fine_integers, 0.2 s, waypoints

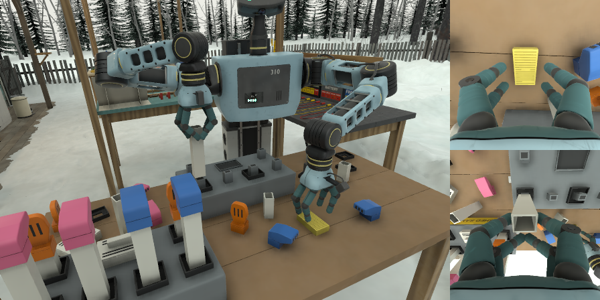R 348 -276 262, 0 0 -100, -18 98 0, 27, tips 19 -22 131, 19 21 131, -19 6 126, -19 -6 127. L 485 10 54, 0 0 -100, 21 -98 0, 57, tips 19 37 131, 19 -37 131, -19 -37 131, -19 37 131. Base. Camera 1020 -345 505, -90 19 -40, 22 97 -4
34803,-27606,26153,2798,-31264,68,2738,1859,-2223,13052,1857,2134,13097,-1857,618,12643,-1857,-638,12653,48487,990,5422,-31240,-3304,-5,5735,1856,3696,13135,1857,-3658,13102,-1857,-3658,13101,-1857,3688,13119,0,0,0

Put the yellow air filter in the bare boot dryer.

34807,-27582,26148,2798,-31263,66,1206,1859,-923,12651,1857,-68,12247,-1857,197,12451,-1857,-149,12398,48555,1064,5357,-31239,-3305,-3,5748,1856,3717,13148,1857,-3697,13103,-1857,-3669,13105,-1857,3751,13080,3,1,0
